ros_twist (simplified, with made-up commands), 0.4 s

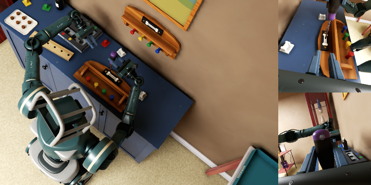R 537 112 238, 0 98 22, 100 0 -2, 36. L 551 268 179, -8 -82 -57, -100 9 0, 20. Base. Camera -149 -333 1671, 39 12 -91, 61 -78 16

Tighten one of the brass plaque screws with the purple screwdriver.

right_twist: {linear: {x: -0.017, y: 0.070, z: -0.040}, angular: {x: 0.01, y: -0.01, z: 0.00}}
right_gripper: {position: 0.000}
left_twist: {linear: {x: 0.000, y: 0.000, z: 0.000}, angular: {x: 0.00, y: 0.00, z: 0.00}}
left_gripper: {position: 0.020}
cmd_vel: {linear: {x: 0.000, y: 0.000}, angular: {z: 0.000}}
